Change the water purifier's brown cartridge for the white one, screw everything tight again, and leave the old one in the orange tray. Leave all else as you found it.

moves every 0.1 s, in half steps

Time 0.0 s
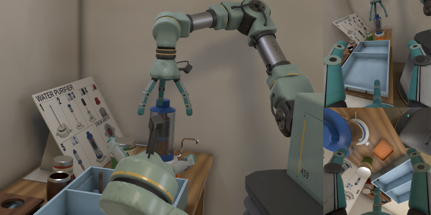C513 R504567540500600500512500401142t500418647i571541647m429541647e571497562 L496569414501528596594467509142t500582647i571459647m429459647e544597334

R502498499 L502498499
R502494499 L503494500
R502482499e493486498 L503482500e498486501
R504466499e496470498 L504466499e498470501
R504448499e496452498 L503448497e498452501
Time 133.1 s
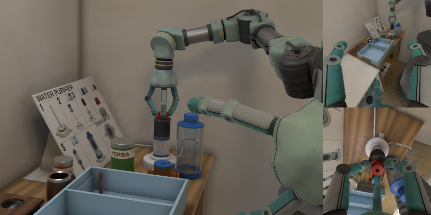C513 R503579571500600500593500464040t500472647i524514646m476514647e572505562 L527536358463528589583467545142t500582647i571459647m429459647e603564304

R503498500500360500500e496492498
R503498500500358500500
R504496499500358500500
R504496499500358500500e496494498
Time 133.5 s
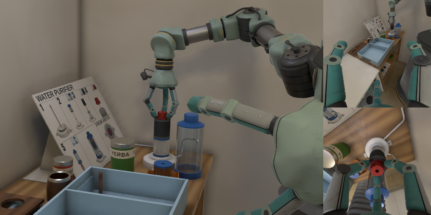C513 R503579572500600500591500541040t500472647i524514646m476514647e571503562 L527536358463528589583467545142t500582647i571459647m429459647e603564304

R503496497498360501500
R502496499498360501500
R502498499500360500500
R503498500500360500500e495494497
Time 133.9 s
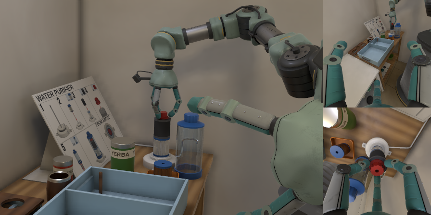C513 R503579571500600500535500594040t500472647i524514646m476514647e571502561 L527536358463528589583467545142t500582647i571459647m429459647e603564304

R503498500500358500500
R503496500500358500500
R503496500500358500500e496498498
R503496497500360500500
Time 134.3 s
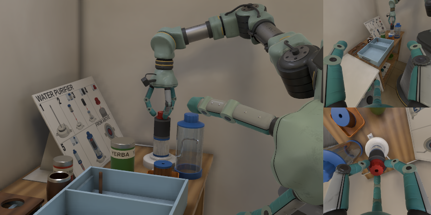C513 R503579572500600500458500591040t500472647i524514646m476514647e571500561 L527536358463528589583467545142t500582647i571459647m429459647e603564304

R503496497500384500500t500509500i493496500m507496500
R503496497500426500500t500512500i490494500m510494500
R503496500t500512500i490494500m510494500
Rt500503498i497498498m503498498
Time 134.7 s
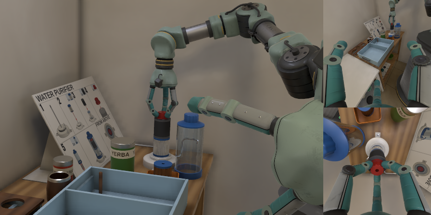C513 R504579571500600500425500566026t500480648i518510648m481511648e571500561 L527536358463528589583467545142t500582647i571459647m429459647e603564304

Rt500511493i488493492m515491491
Rt500518489i479487485m524486484
Rt500516492i481489489m521488488
Rt500518491i478489487m523487486
R502498499498508501500t500517492i480489488m522488487
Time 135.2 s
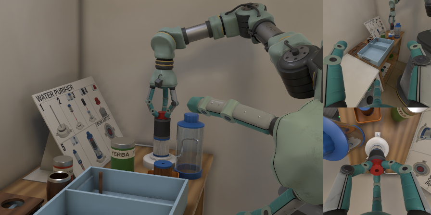C513 R504579572500600500424500565026t500480646i518510646m481510647e571500561 L527536358463528589583467545142t500582647i571459647m429459647e603564304

R502498499498544501500
R502498499498586501500e497508503
R502498499500620500500t500519490i477488485m525486484
R502498499500636500500t500521488i474486482m527485481
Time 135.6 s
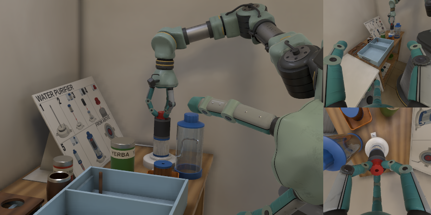C513 R504579572500600500453500588026t500480646i518509646m481511647e571501561 L527536358463528589583467545142t500582647i571459647m429459647e603564304

R502498499500640500500t500524487i471485480m530483479e500510503
R502498499498640501500
R502498499498640501500
R502498499498640501500e500510503
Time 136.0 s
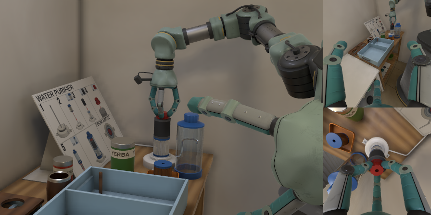C513 R504579572500600501528499596026t500480646i518510646m481511647e571502561 L527536358463528589583467545142t500582647i571459647m429459647e603564304

R502498499498640501500
R502498499498640501500
R500498500500640503500e501514504
R500498500500642503500
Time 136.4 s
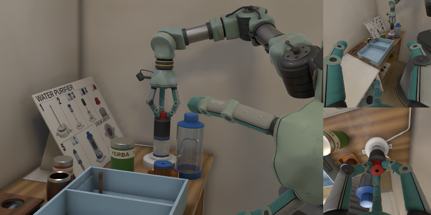C513 R504579571501600500588499548026t500480646i518510646m481511647e571502561 L527536358463528589583467545142t500582647i571459647m429459647e603564304

R500498500500642503500
R501498502500640503500e504516505
R501498502500640503500
R503498500501640502500
